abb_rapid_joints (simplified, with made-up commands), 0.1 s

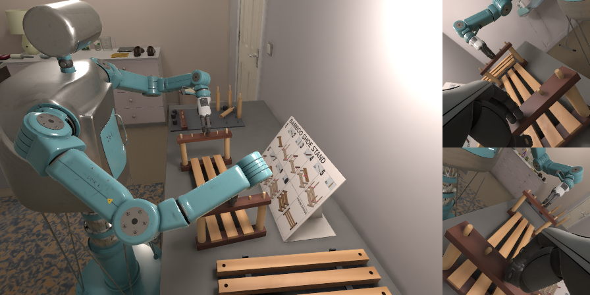R joints 60 37 -37 75 90 -97 -71, 507 -243 193, 0 -1 -100, -13 99 -1, 0, tips 16 41 124, 21 47 124, 4 54 125. L joints 51 47 -39 100 90 -82 -47, 462 209 198, 2 -1 -100, -11 99 -1, 29, tips 14 -23 124, 21 -65 123, 4 -69 125. Torso joints 335. Base. Camera 389 -803 767, 12 82 -55, 99 -14 0
T_ROB_R: MoveAbsJ [59.7,37.4,-37.5,74.7,90.1,-96.8,-71.5], v10, fine, tool0;
T_ROB_R: g_MoveTo 0.0;
T_ROB_R: Set_thumb [15.6,40.8,123.8];
T_ROB_R: Set_index [20.7,47.1,124.3];
T_ROB_R: Set_middle [3.8,54.0,125.1];
T_ROB_L: MoveAbsJ [51.4,47.0,-38.7,99.8,90.1,-81.6,-46.8], v10, fine, tool0;
T_ROB_L: g_MoveTo 28.7;
T_ROB_L: Set_thumb [14.1,-23.4,123.9];
T_ROB_L: Set_index [21.0,-64.8,122.7];
T_ROB_L: Set_middle [3.5,-69.4,125.5];
Set_torso [335.2];
Set_base [0.0,0.0,0.0];

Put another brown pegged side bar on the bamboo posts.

T_ROB_R: MoveAbsJ [58.9,36.9,-37.9,73.4,89.8,-96.3,-72.8], v60, fine, tool0;
T_ROB_R: Set_thumb [16.2,51.6,120.4];
T_ROB_R: Set_index [20.1,41.3,121.9];
T_ROB_R: Set_middle [4.3,49.5,123.2];
T_ROB_L: MoveAbsJ [51.4,46.5,-39.1,100.1,89.6,-81.3,-46.1], v20, fine, tool0;
T_ROB_L: g_MoveTo 35.7;
T_ROB_L: Set_thumb [15.0,-24.4,124.8];
T_ROB_L: Set_index [19.1,-80.4,125.2];
T_ROB_L: Set_middle [4.5,-69.4,125.5];
Set_base [0.1,0.1,0.0];
